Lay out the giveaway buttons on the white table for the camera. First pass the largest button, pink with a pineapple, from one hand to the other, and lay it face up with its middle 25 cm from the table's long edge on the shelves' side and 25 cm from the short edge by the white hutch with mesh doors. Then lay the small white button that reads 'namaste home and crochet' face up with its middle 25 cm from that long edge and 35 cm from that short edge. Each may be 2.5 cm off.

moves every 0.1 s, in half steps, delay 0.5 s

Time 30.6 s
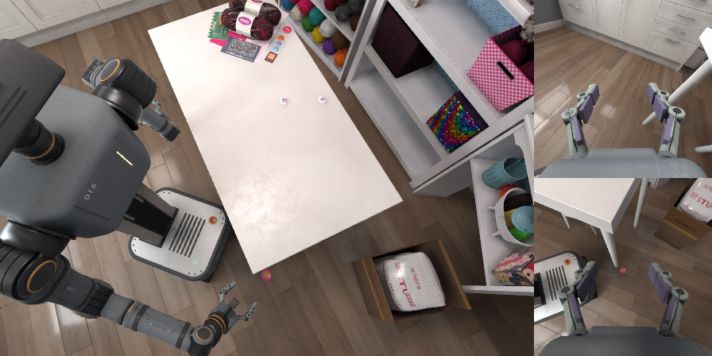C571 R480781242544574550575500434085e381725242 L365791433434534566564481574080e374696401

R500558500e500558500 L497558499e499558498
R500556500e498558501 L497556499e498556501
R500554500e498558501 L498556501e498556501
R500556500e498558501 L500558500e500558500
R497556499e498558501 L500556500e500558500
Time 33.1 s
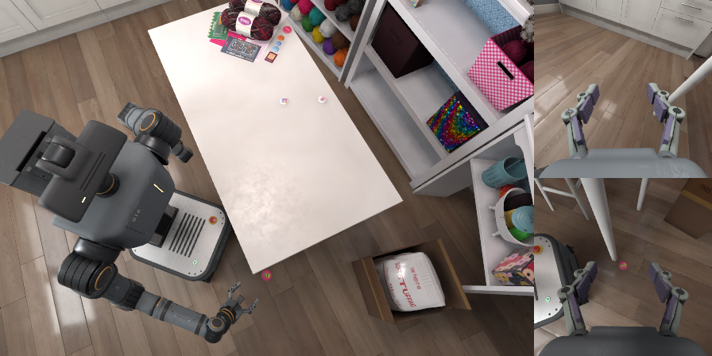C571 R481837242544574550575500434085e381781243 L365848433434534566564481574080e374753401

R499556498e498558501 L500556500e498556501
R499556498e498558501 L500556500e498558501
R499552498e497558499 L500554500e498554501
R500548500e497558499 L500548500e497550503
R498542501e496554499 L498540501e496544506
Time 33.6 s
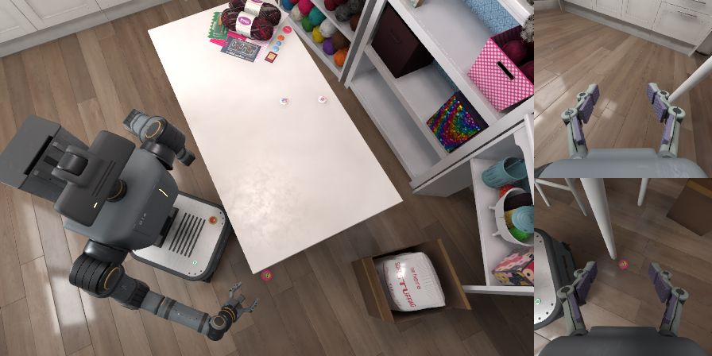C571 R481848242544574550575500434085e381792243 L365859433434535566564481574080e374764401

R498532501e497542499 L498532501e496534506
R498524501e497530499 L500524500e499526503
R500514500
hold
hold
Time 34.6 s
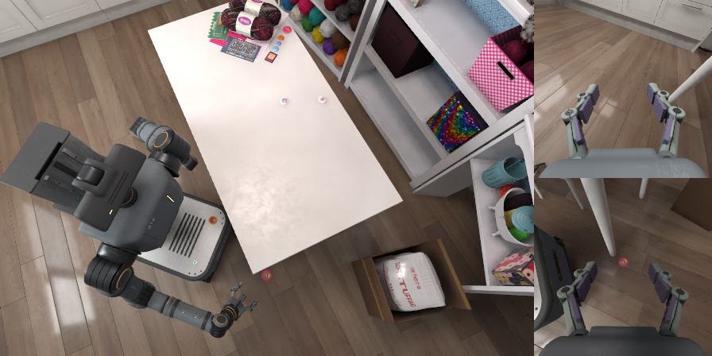C571 R481861242544574550575500434085e381807242 L365872433434535566564481574080e373777402

R500534500e498538501 L500534500e498536501
R498546501e498548501 L500546500e500548500
R500558500e500554500 L500558500e501558497
R500570500e503558501 L500570500e504568492
R500568500e503558501 L500568500e502566493
R500564500e501558502 L500562500e501562496
R500556500e498558501 L500558500e499558498
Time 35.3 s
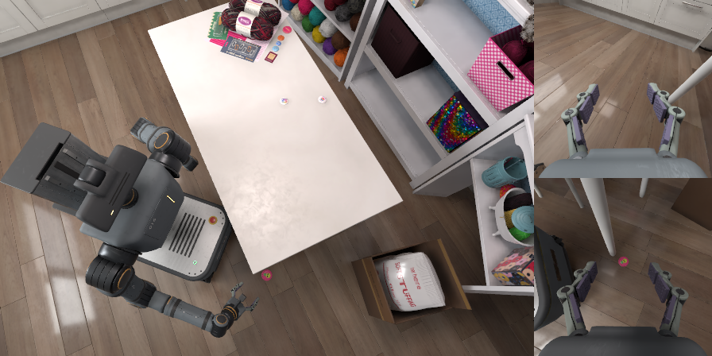C571 R481865242544574550575500434085e381811242 L365876433434535566564481574080e373782402

R500556500e498558501 L499558498e499558498
R500558500e498558501 L499558498e499560498
R500556500e500558500 L500556500e500558500
R500558500e500558500 L500558500e500558500
R500556500e500558500 L500556500e498556501
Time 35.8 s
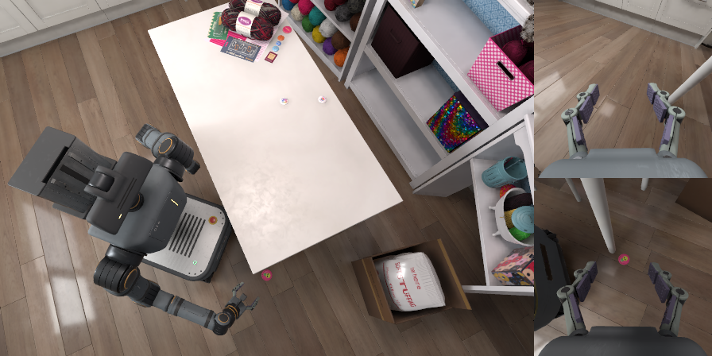C571 R481877242544574550575500434085e381823243 L365888434434534566564481574080e374794401

R500558500e500558500 L500558500e500558500
R500556500e498558501 L500556500e498556501
R499556498e498558501 L500556500e500558500
R499558498e500558500 L500558500e500558500
R499558498e500558500 L500558500e499558498
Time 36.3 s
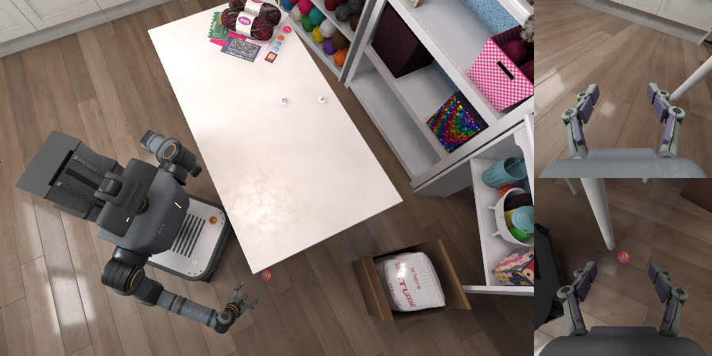C571 R480889242544574550575500434085e381834243 L365900433434534566564481574080e374806401

R500558500e500558500 L500558500e499558498
R500554500e498558501 L500556500e498556501
R500556500e498558501 L500556500e498556501
R500554500e498558501 L500554500e498556501
R500556500e498558501 L500554500e498556501
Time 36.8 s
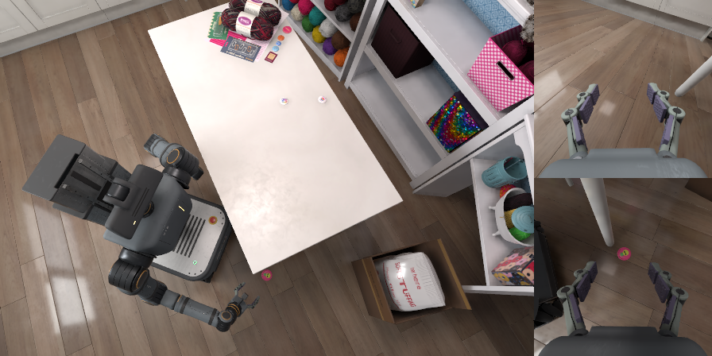C571 R480900242544574550575500434085e381845243 L365911433434535566564481574080e374817401

R500556500e498558501 L500556500e500558500
R500554500e498558501 L500554500e498556501
R500548500e497558499 L500548500e497550503
R500536500e497550499 L500536500e496540506
R500524500e497534499 L500524500
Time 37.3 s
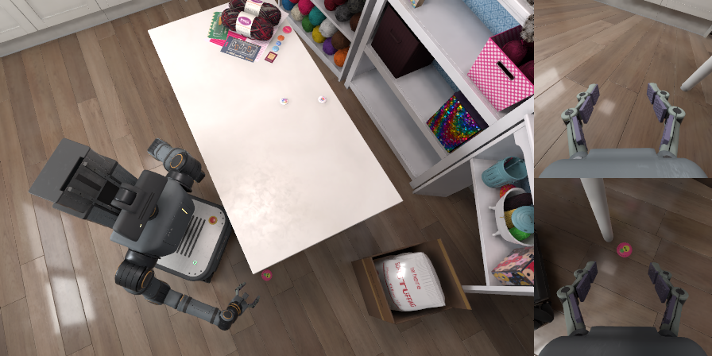C571 R480911242544574550575500434085e381856242 L365922433434535566564481574080e374828401

hold
hold
hold
hold
R514518514500500500497
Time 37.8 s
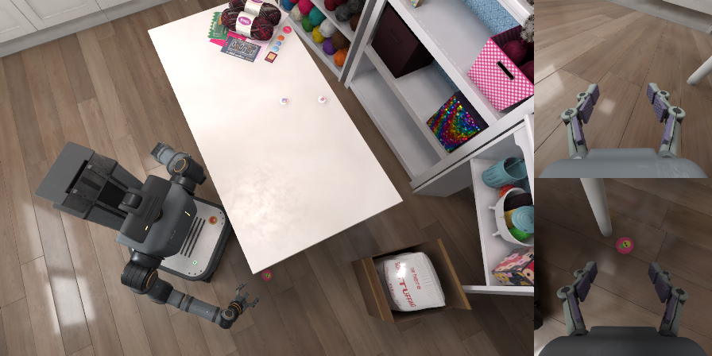C571 R481921242544574550575500434085e381867242 L365931433434534566564481574080e373837402

R530538530
R549562548
R562574559
R566582565
R567584567
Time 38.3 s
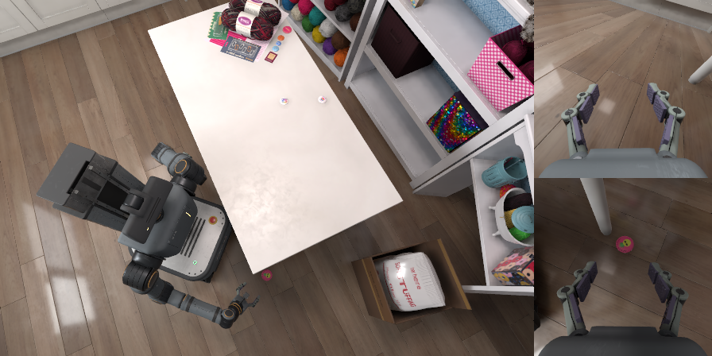C571 R481922243544574550575500434085e381867243 L365932433434535566564481574080e373838402

R561580563
R552570556497502499497
R540556545497502499497
R529542534497502499497
R518528521
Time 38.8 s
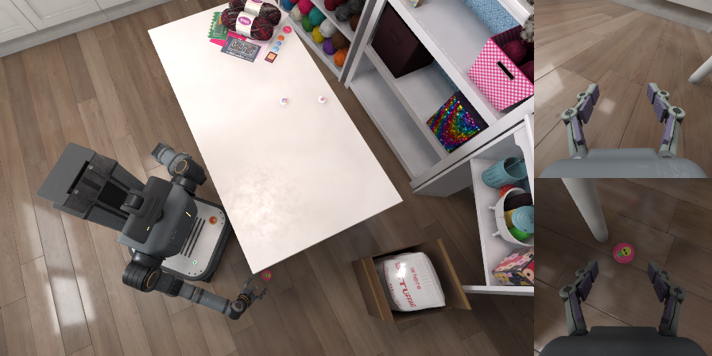C571 R492936253544574551575501434082e395868251 L365932433434535566564481574080e373838402

hold
hold
R502500499500500500500
hold
hold
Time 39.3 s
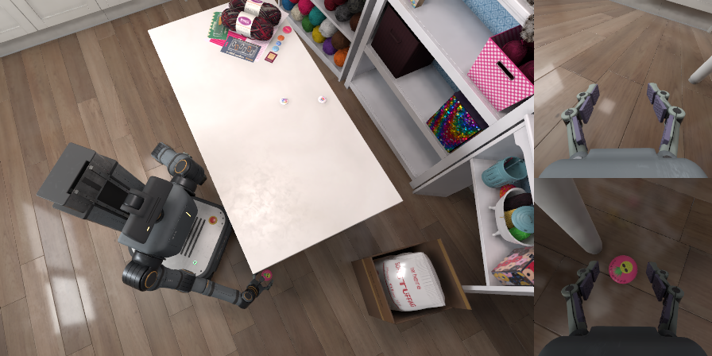C571 R500947262545574550575500433079e407865255 L365932433434535566564481574080e373838402

hold
hold
hold
R503512501
R503524503500500500497
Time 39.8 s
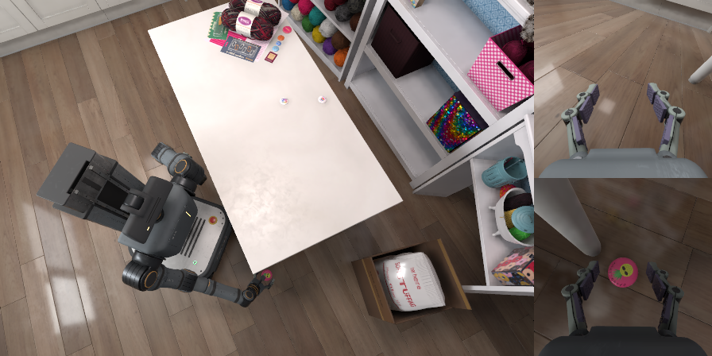C571 R500948262545574550575500434079e408865255 L365932433434535566564481574080e373838402

R506532504
R504530505500500500494
R503526503
R500520500
R498514501
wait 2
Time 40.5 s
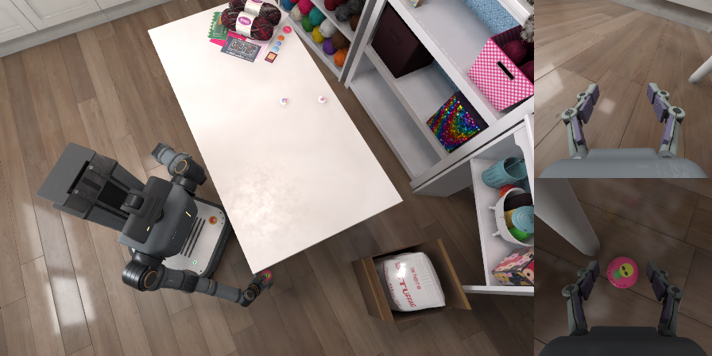C571 R501951263545574550575500434074e412863253 L365933433434535566564481574080e373838402

R500500500500500500485
hold
hold
hold
hold
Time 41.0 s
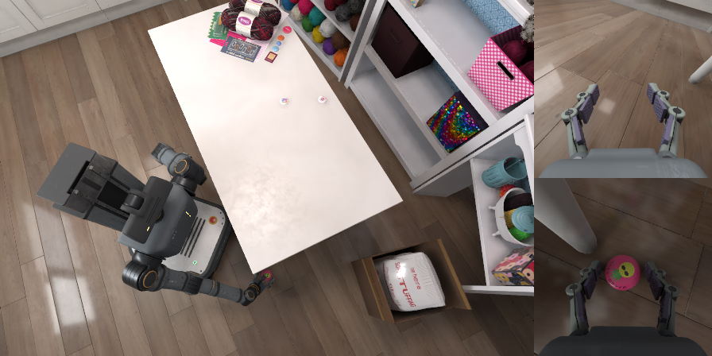C571 R501955263545574550575500433073e415862252 L365933433434535566564481574080e373838402

hold
R500500500500500500496
hold
hold
R497480497
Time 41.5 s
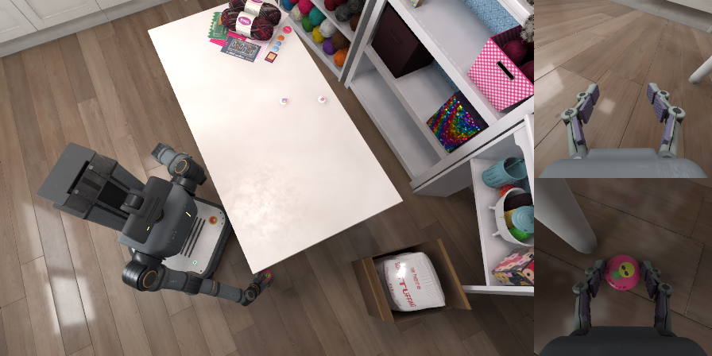C571 R501955263545574550575500433062e415862252 L365933433434535566564481574080e373838402

R492460490
R480436475
R467422461
R451414446
R438410435
R432410429
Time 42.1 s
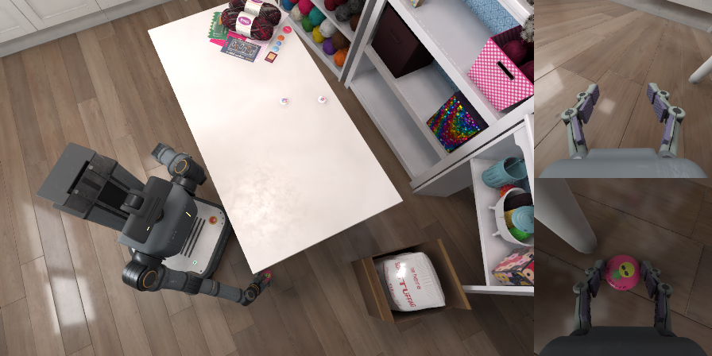C571 R501954263544574550575500434061e413863253 L365933433434535566564481574080e373838402

R430410425
R434412428
R437416431
R447428442
R458444455
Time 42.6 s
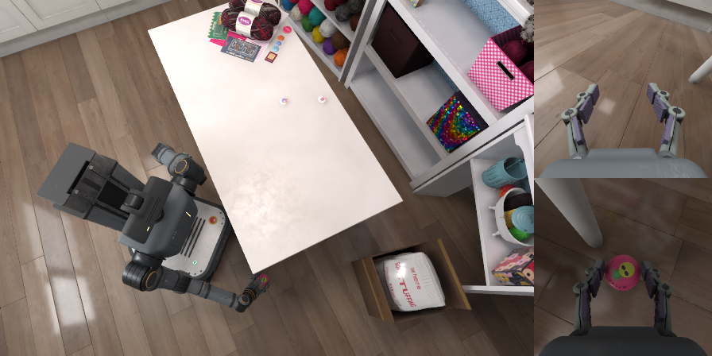C571 R493939254545575549574500433061e395868251 L365933433434535566564481574080e373838402

R473464473
hold
hold
hold
hold
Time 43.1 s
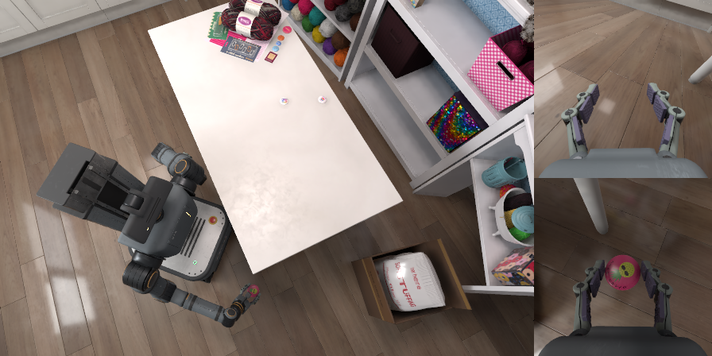C571 R481923240545575549574500433061e380867240 L365932433434535566564481574080e373838402

hold
R499496498 L500496500
R500490500e500490500 L500490500e500490500
R500482500e500482500 L500480500e500482500
R500472500e501472502 L498472501e499472498
R500464500e500462500 L500464500e499464498
R500454500e500454500 L500456500e499456498
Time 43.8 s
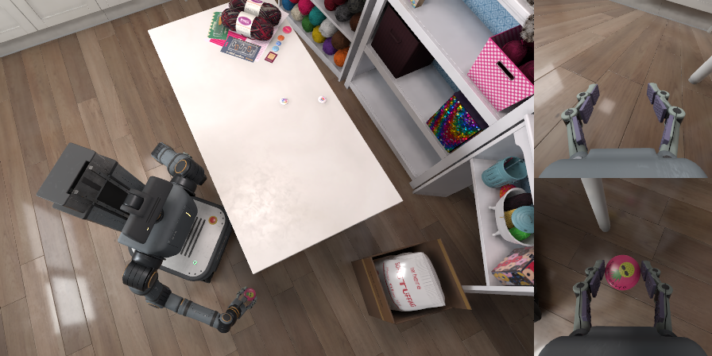C571 R479920238544574550575500434061e378866238 L365932433434535566564481574080e373838402

R500446500e500448500 L500446500e500448500
R500438500e499444498 L500438500e499440503
R500432500e497442497 L500430500e496434506
R500432500e497442497 L500432500e498434505
R500434500e497442499 L500434500e497436503
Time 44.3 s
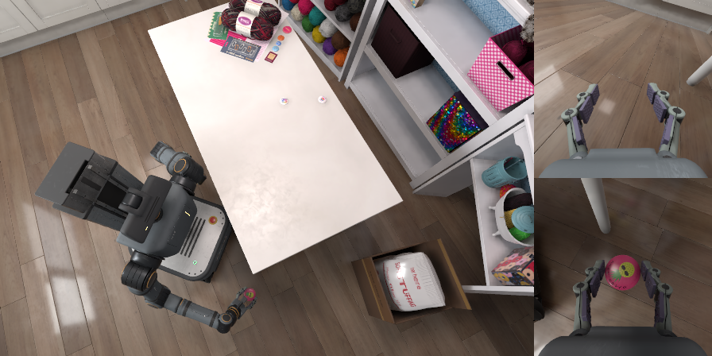C571 R479916238544574550575500434061e378861238 L365928433434535566564481574080e373832402

R500438500e499442498 L500440500e500442500
R500440500e500442500 L498442501e499442498
R500442500e500442500 L498442501e499444498
R500442500e500442500 L500442500e499442498
R500440500e500442500 L500440500e500442500
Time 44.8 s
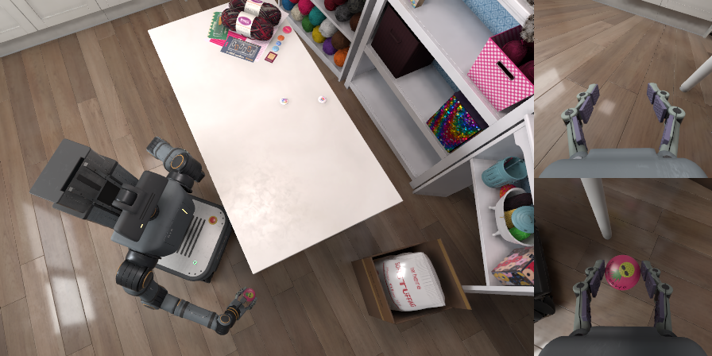C571 R479904238544574550575500434061e378850238 L365916433434535566564481574080e373820403

R500442500e500442500 L500442500e499442498
R500440500e500442500 L500440500e500442500
R500442500e500442500 L500442500e499442498
R500442500e500442500 L500442500e499444498
R500444500e500442500 L500444500e499444498
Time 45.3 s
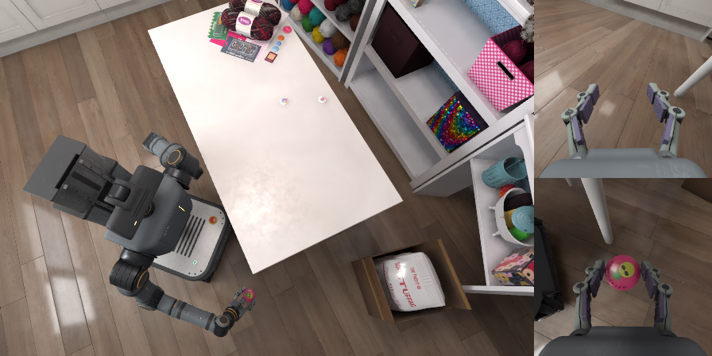C571 R479892238544574550575500434061e378839238 L365904433434535566564481574080e373809403

R500440500e500442500 L500440500e500442500
R500440500e500442500 L500440500e499442498
R500440500e500440500 L500440500e499442498
R500440500e500440500 L500440500e499440498
R500440500e500440500 L500440500e499442498
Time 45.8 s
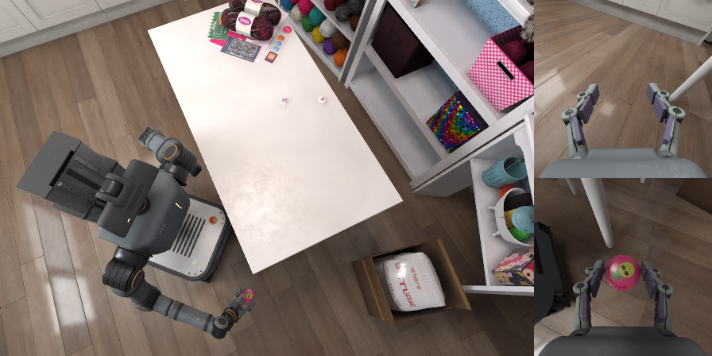C571 R479881238544574550575500434061e378827238 L365893433434535566564481574080e373797403

R500438500e499440498 L500438500e498440501
R500438500e499442498 L500440500e500440500
R499440498e500442500 L500442500e500442500
R500442500e500442500 L500444500e499444498
R500442500e500442500 L500442500e499442498
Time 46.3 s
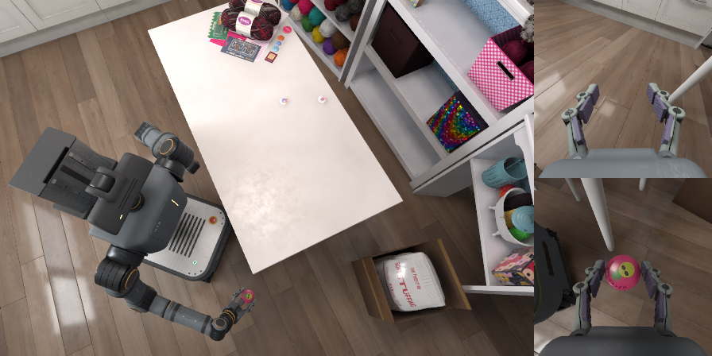C571 R479869238544574550575500434061e378816238 L365882433434535566564481574080e373786403

R500442500e500442500 L500442500e499444498
R500442500e500442500 L500440500e500442500
R500440500e498442501 L500440500e500442500
R500440500e498442501 L500440500e498440501
R498442501e500442500 L500444500e499444498
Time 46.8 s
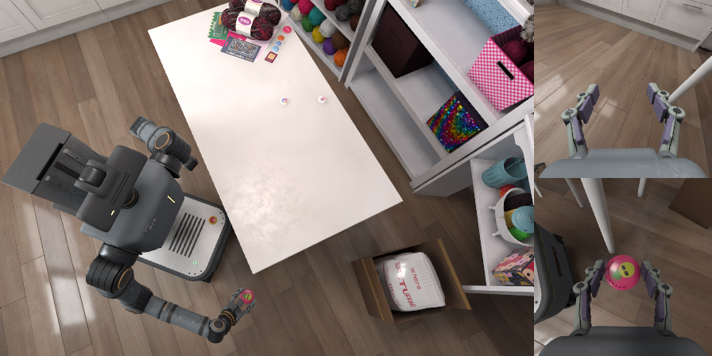C571 R479858238544574550575500434061e378804238 L365871433434535566564481574080e373775403

R498442501e498442501 L498442501e499442498
R500440500e500442500 L498440501e499442498
R500442500e500442500 L500442500e499442498
R500440500e500442500 L500440500e500442500
R500442500e500442500 L500442500e499444498
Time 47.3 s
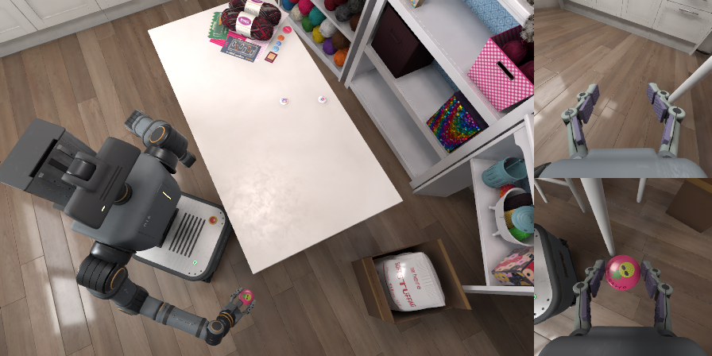C571 R479847238545574550575500434061e378793238 L365859433434535566564481574080e373763403

R500440500e500442500 L500440500e499442498
R499442498e500442500 L500442500e499442498
R500442500e500442500 L500444500e499444498
R500448500e501442502 L500448500e501448496
R500454500e503442503 L500454500e504452492
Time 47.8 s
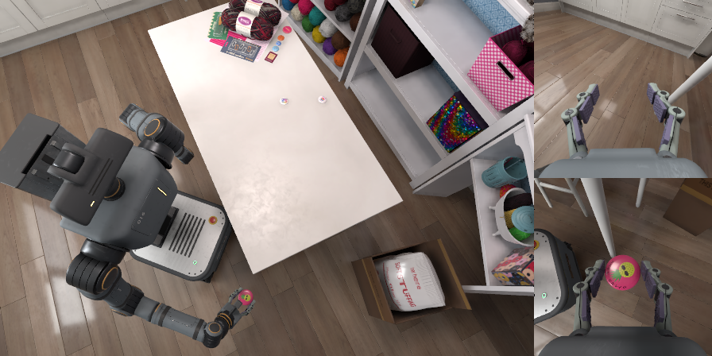C571 R479836238544574550575500434061e378782238 L365848433434535566564481574080e373752403

R500462500e501452504 L500460500e502460493
R500470500e501464502 L500470500e501470496
R498478501e498480501 L500480500
L500488500
hold
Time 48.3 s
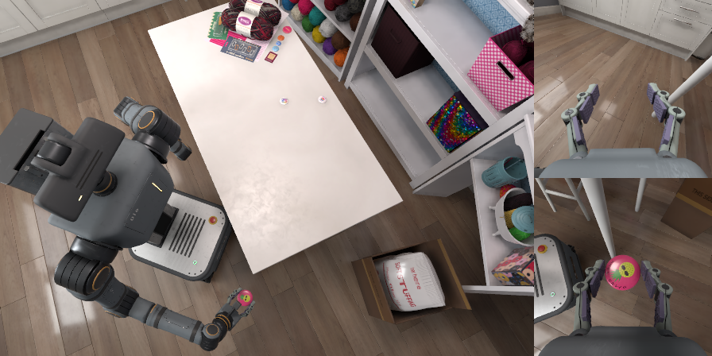C571 R479825238544574550575500434061e378771238 L365837433434535566564481574080e373742402

hold
hold
hold
R500496500 L500494500
R500488500e500488500 L500488500e499488498
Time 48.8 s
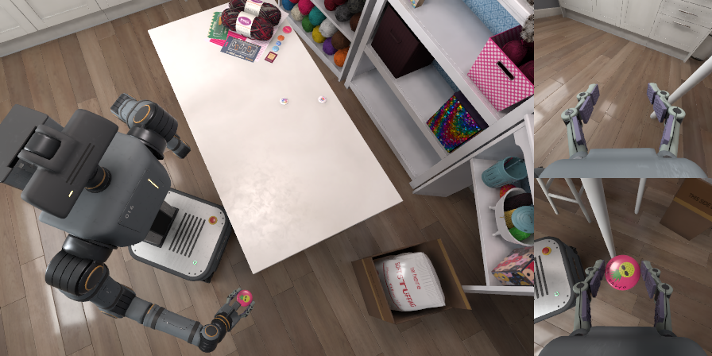C571 R479820238544574550575500433061e378766238 L365833433434535566564481574080e373738402

R500476500e500476500 L500476500e499478498
R500462500e500462500 L498464501e499464498
R500452500e500452500 L498452501e499452498
R500440500e499446498 L500440500e498442501
R500430500e497442497 L500428500e496432506
R499430498e497442497 L500432500e496434506
